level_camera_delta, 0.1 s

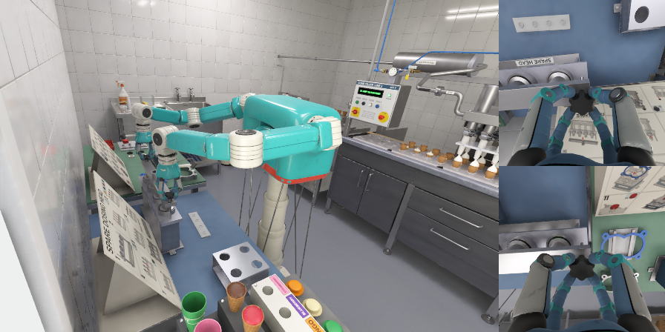R -458 465 1111, 0 100 0, 29 0 96, 31, tips 0 -22 124, 22 0 123, 0 22 124, -22 0 123. L -248 466 778, 0 100 0, 95 0 -32, 31, tips 0 22 124, 22 0 123, 0 -22 124, -23 0 124. Base. Camera 736, 3 39 92, 100 -8 0

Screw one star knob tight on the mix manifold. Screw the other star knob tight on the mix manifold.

R500500500499486500504t500497500i503500500m500503500r498500500 L500499500500486500504t500503500i503500500m500497500r497500500 B500500500
